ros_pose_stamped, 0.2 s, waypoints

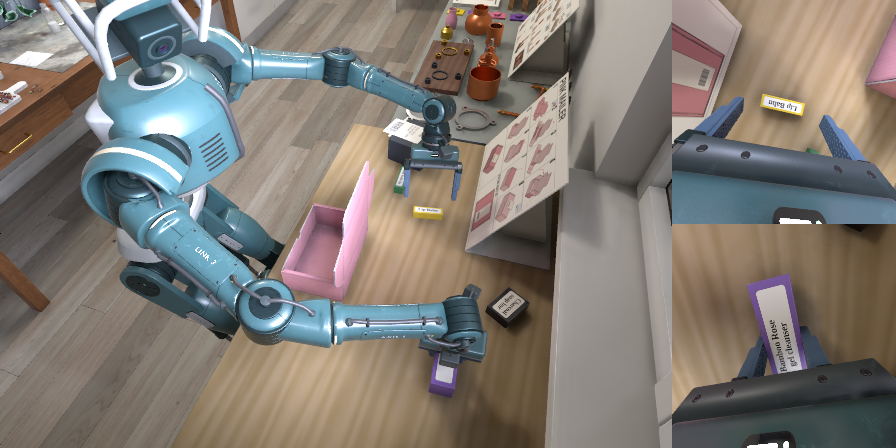R 608 -316 30, 4 21 -98, 98 -18 0, 44. L 583 94 70, -2 -37 -93, -100 4 0, 107. Base. Camera 479 -734 862, -11 66 -74, 99 11 -5
right_pose: {position: {x: 0.6081, y: -0.3156, z: 0.0297}, orientation: {x: -0.762, y: -0.638, z: -0.082, w: 0.070}}
right_gripper: {position: 0.0439}
left_pose: {position: {x: 0.5835, y: 0.0942, z: 0.0703}, orientation: {x: 0.681, y: -0.708, z: 0.129, w: 0.137}}
left_gripper: {position: 0.1067}
base: {forward: 0.0000, left: 0.0000, turn_left: 0.000}

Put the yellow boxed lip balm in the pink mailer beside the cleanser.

right_pose: {position: {x: 0.5841, y: -0.2930, z: 0.1004}, orientation: {x: -0.759, y: -0.642, z: -0.081, w: 0.072}}
right_gripper: {position: 0.0401}
left_pose: {position: {x: 0.5828, y: 0.0944, z: 0.0700}, orientation: {x: 0.681, y: -0.708, z: 0.129, w: 0.137}}
base: {forward: -0.0001, left: 0.0001, turn_left: 0.000}
